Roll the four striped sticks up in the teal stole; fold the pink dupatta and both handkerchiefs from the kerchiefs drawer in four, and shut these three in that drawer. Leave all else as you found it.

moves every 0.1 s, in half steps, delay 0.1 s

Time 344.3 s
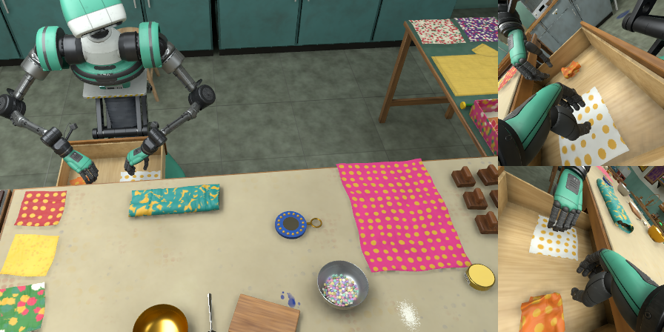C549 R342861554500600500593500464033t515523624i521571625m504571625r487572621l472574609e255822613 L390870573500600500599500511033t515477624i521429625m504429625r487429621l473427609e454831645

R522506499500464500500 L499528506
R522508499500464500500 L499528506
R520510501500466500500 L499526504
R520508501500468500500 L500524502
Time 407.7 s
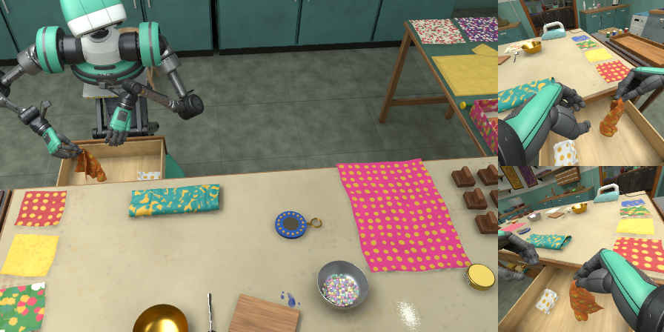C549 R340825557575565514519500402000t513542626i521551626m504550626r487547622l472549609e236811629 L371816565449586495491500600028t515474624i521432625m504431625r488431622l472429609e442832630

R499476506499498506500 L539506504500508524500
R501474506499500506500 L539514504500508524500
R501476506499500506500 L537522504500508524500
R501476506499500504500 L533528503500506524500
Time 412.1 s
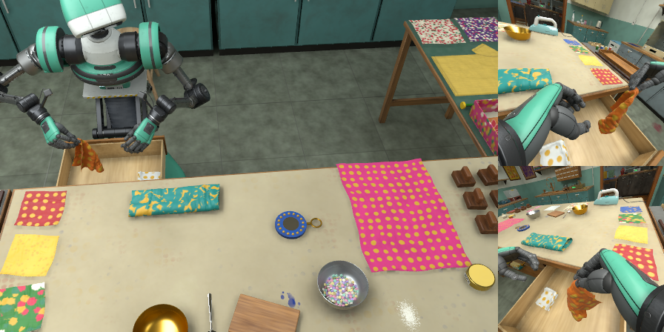C549 R340816559569571514519500402000t513542626i521551626m504550626r487547622l472549609e236808625 L385823566423564502502500600028t515474624i521432625m504431625r488431622l472429609e447839658

hold
hold
hold
hold
hold
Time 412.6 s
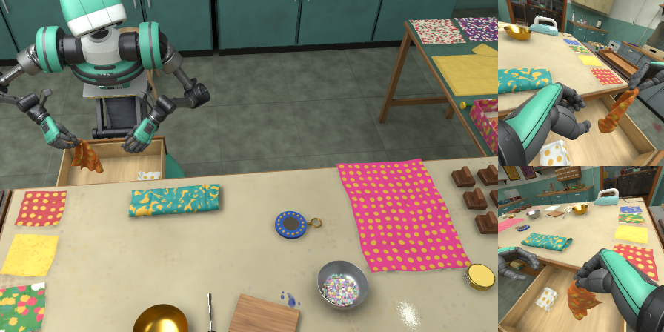C549 R340816559569571514519500402000t513542626i521551626m504550626r487547622l472549609e236808625 L385823566423564502502500600028t515474624i521432625m504431625r488431622l472429609e447839658

hold
hold
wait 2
R498490498500496500500
R497482496500494500500
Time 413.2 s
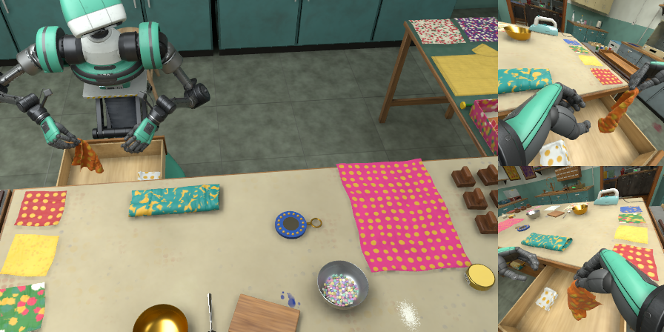C549 R340816559569571514520500402000t513542626i521551626m504550626r487547622l472549609e236808625 L385823566423564502502500600028t515474624i521432625m504431625r488431622l472429609e447839658

R497472494500490500500
R495462493500486500500
R494456489500484500500
R494454489500484500500
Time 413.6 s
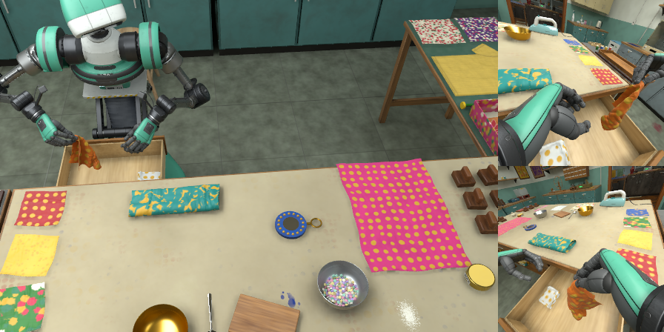C549 R339809558568571520528500404000t513542626i521551626m504550626r487547622l472549609e237807623 L385823566423564502502500600028t515474624i521432625m504431625r488431622l472429609e447839658

R494454491500484500500
R494454491500484500500
R494454489500482500500
R492454489500482500500
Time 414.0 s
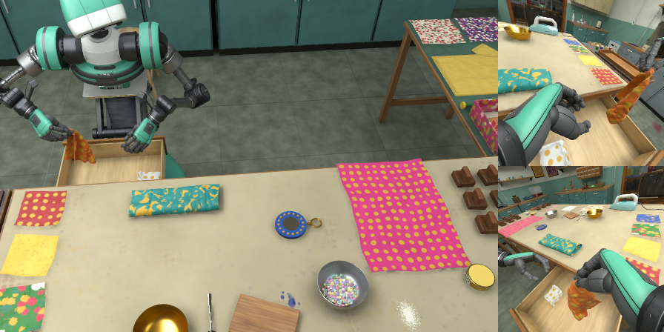C549 R337799555565571528539500408000t513542626i521551626m504550626r487547622l472549609e241806616 L385823566423564502502500600028t515474624i521432625m504431625r488431622l472429609e447839658

R494456491500484500500
R495460493498486500500
R495468495498488500500
R497478496500492500500
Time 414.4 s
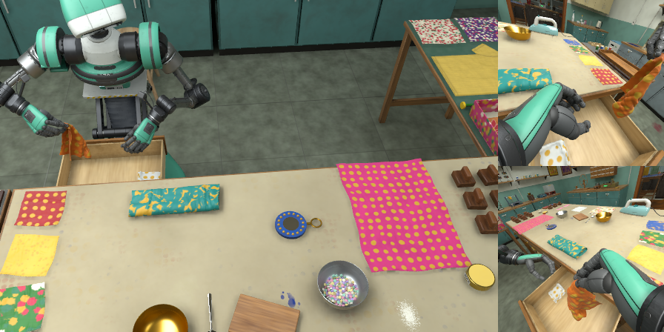C549 R336790554561571535550500413000t513542626i521551626m504551626r487547622l472549609e245805609 L385823566423564502502500600028t515474624i521432625m504431625r488431622l472429609e447839658

R500488498
hold
R500500500
hold
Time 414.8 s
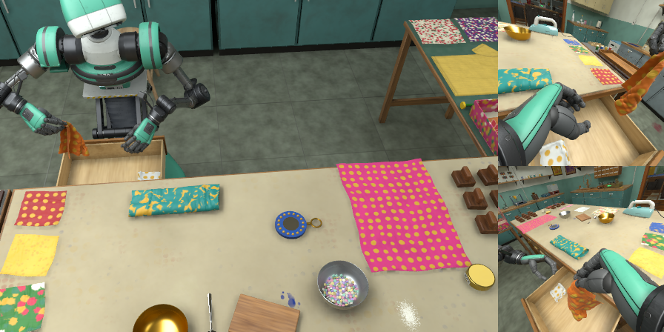C549 R336788553560571536552500414000t513542626i521551626m504551626r487547622l472549609e247804607 L385823566423564502502500600028t515474624i521432625m504431625r488431622l472429609e447839658

hold
hold
hold
hold
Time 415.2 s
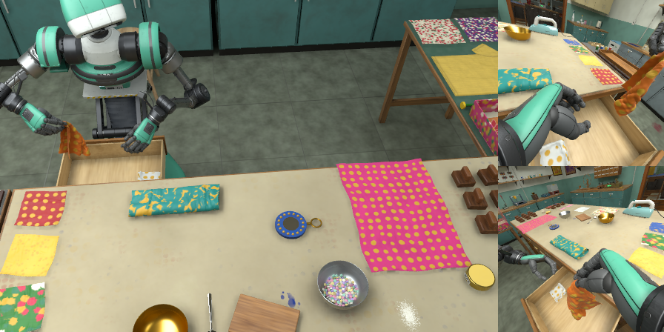C549 R335788553560571536552500414000t513542626i521551626m504551626r487547622l472549609e247804607 L385823566423564502502500600028t515474624i521432625m504431625r488431622l472429609e447839658

hold
hold
hold
hold
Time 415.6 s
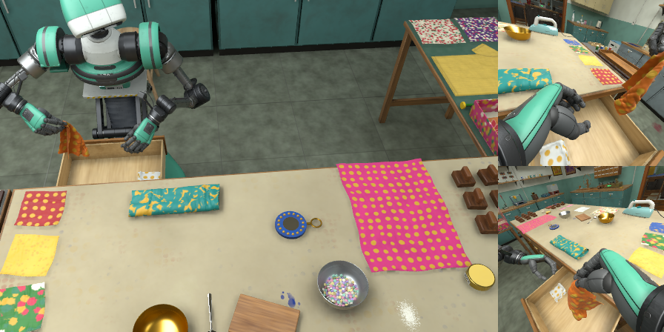C549 R335788553560571536552500414000t513542626i521551626m504551626r487547622l472549609e247804607 L385823566423564502502500600028t515474624i521432625m504431625r488431622l472429609e447839658

hold
hold
hold
hold
hold
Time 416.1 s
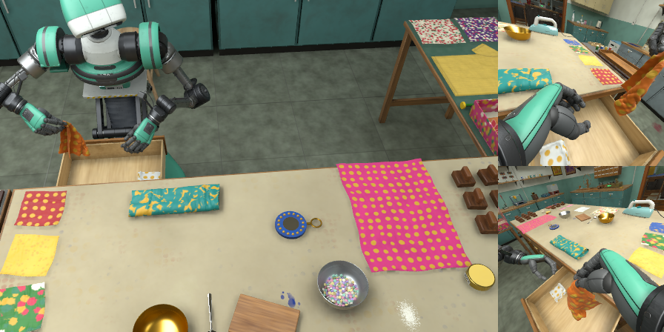C549 R335788553560571536552500414000t513542626i521551626m504551626r487547622l472549609e247804607 L385823566423564502502500600028t515474624i521432625m504431625r488431622l472429609e447839658

hold
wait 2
R505506503
R509514509
R514524512e492504511
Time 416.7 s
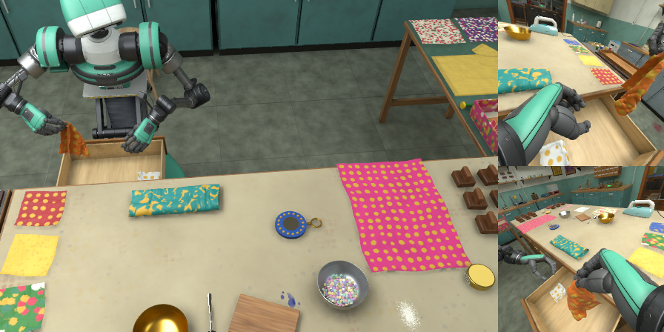C549 R336789553560571536552500414000t513542626i521551626m504551626r487547622l472549609e247804607 L385823566423564502502500600028t515474624i521432625m504431625r488431622l472429609e447839658

R517532516
R519538519
R519540519498500502500
R521540519
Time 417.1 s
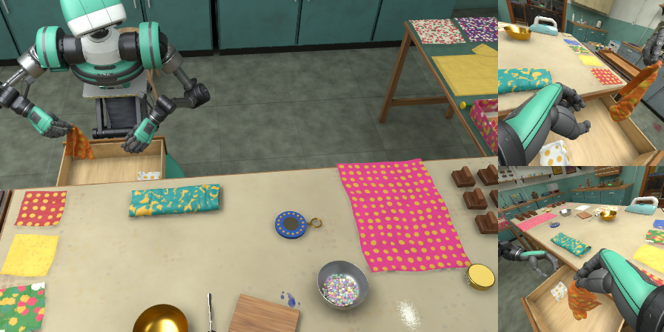C549 R339795557560571536552500414000t513542626i521551626m504551626r487547622l472549609e245806610 L385823566423564502502500600028t515474624i521432625m504431625r488431622l472429609e447839658

R521542517
R519542517498500502500
R519542517
R519542517498500502500
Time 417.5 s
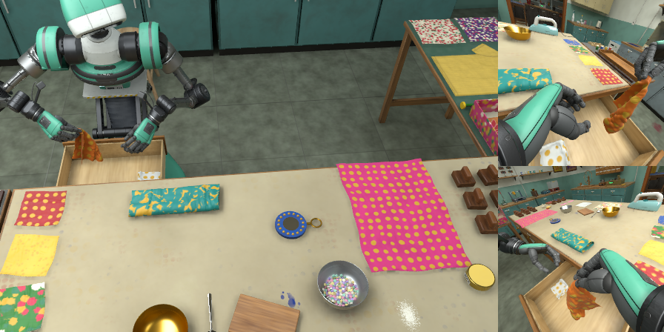C549 R344804560559572536552500415000t513542626i521551626m504551626r487547622l472549609e245809613 L385823566423564502502500600028t515474624i521432625m504431625r488431622l472429609e447839658

R519544515
R516544514498500502500
R516544514498500502500
R516542514498500502500
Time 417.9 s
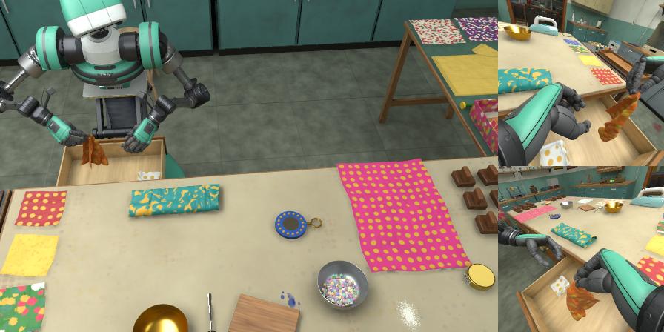C549 R348814564558574535552500415000t513542626i521551626m504551626r487547622l472549609e245812615 L385823566423564502502500600028t515474624i521432625m504431625r488431622l472429609e447839658

R519544515499500504500
R516544514
R516544514496500503500
R516544512497500505500
